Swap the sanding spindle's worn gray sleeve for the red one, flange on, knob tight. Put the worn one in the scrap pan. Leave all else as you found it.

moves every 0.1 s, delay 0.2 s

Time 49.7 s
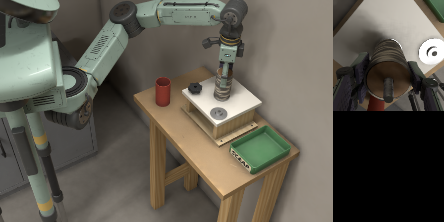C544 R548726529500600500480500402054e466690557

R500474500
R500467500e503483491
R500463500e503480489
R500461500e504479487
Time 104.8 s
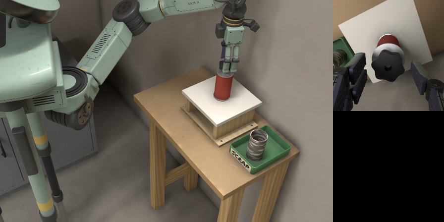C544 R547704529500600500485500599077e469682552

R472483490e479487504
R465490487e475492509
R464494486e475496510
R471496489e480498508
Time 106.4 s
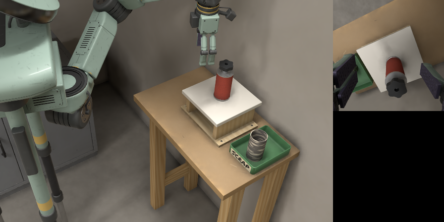C544 R527695521500600500485500599090e455676555

hold
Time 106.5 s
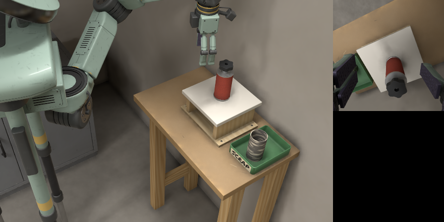C544 R527695521500600500485500599090e455676555

hold
hold
hold
hold
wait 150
done
